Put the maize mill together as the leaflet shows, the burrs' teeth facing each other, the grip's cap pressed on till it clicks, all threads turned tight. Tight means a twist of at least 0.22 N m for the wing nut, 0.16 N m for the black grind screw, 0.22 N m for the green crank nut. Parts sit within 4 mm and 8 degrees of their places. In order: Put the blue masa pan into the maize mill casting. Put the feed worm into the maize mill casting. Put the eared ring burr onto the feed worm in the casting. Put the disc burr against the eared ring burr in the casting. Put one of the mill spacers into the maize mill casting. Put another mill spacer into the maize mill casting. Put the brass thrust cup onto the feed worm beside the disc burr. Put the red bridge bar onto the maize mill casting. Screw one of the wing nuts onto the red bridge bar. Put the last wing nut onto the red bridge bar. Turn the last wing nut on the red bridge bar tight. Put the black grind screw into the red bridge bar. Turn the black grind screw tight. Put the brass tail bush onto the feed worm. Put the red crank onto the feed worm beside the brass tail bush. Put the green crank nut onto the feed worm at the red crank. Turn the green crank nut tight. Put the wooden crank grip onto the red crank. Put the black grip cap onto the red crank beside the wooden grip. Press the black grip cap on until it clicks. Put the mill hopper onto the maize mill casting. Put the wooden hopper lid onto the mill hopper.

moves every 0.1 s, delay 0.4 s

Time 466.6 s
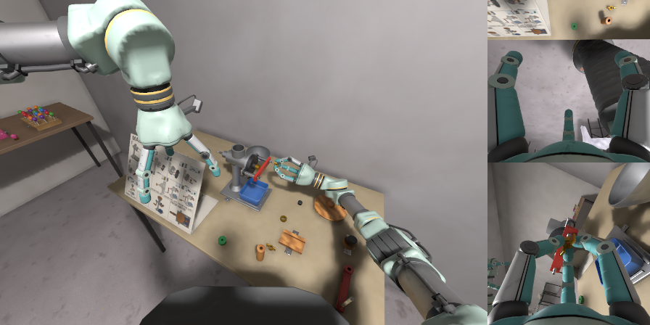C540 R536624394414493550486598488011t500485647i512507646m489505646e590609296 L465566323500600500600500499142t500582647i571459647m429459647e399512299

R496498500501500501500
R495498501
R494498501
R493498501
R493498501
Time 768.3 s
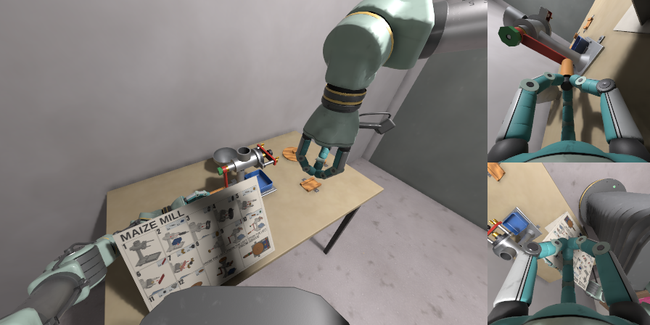C540 R540567323500600500443500418000t500491644i506501643m495502643e601497288 L461655375587500549542550424012t500510645i513491645m487490645e405614289

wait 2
Rt500506497i493496496m507496496
Rt500514492i482491488m518490488 Lt500490495i482508490m519508490
Rt500520487i476487480m524486480 Lt500498499i497502499m504502499
Rt500514491i482490486m518490486 Lt500501500i501500500m499500500
Rt500508496i490495494m510494493 L502498499t500503500i501499500m498499500
Rt500501500i498500500m502499499 Lt500503500i502498500m497498500
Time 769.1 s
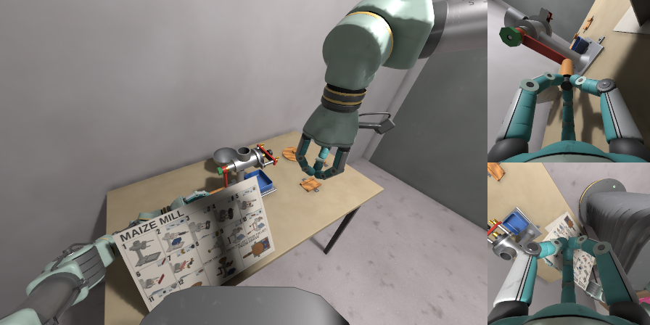C540 R540567323500600500443500418000t500491645i507502644m494502644e601497288 L461655375587500549542550424013t500510645i513490645m486490645e404614289

Rt500498501i502502501m498501501 Lt500503500
hold
Rt500499500 Lt500505500i501500500m500501500
Rt500502499i497499499m502498499 Lt500505501i501501500m500501500
Rt500511494i486493491m513492491 Lt500505501i502501500m499501500
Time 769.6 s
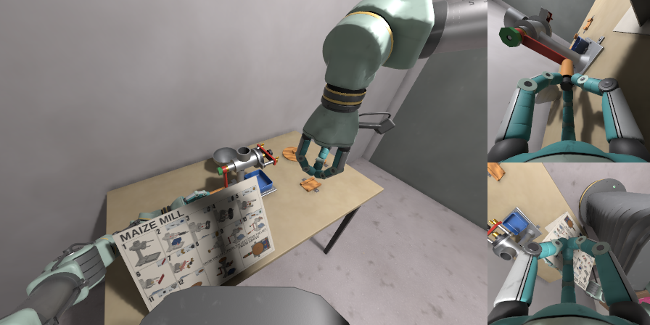C540 R540567323500600500443500418000t500491645i507502644m494502644e600497288 L461655375587500549542550424019t500514645i515489646m483489646e404614289

Rt500519489i477488483m523487482
Rt500518489i478488483m522488482 Li501500501
Rt500511494i486492491m514492490 L498498498
Rt500504498i494497497m506496496 L494498496
Rt500497501i502501501m498501501 L489497494
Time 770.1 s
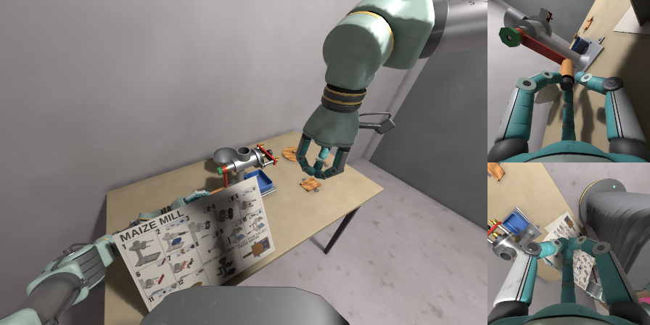C540 R540567323500600500443500418000t500492644i506502643m494501644e600497287 L461655375587500549542550424025t500520646i518489646m482489646e404614289

Ri502501501 L486497493
L487497494
Rt500502499i498499499m502499499 L492497495
Rt500511494i487493491m514493491
Rt500519489i478488483m523488482
Rt500518489i478488483m522488482
